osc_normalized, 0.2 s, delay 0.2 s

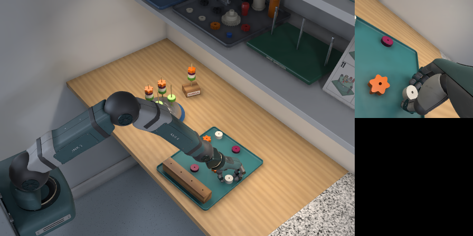R 689 -191 19, 2 -1 -100, 95 -31 2, 36, tips 15 21 124, 21 72 126, 4 72 125. Camera -37 -920 1316, 40 59 -70, 82 -57 -1

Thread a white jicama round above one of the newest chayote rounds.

[0.000, 0.000, 0.000, 0.000, 0.000, 0.000, 0.60, 0.000, 0.016, 0.000, 0.000, -0.032, 0.000, 0.000, -0.027, 0.000]
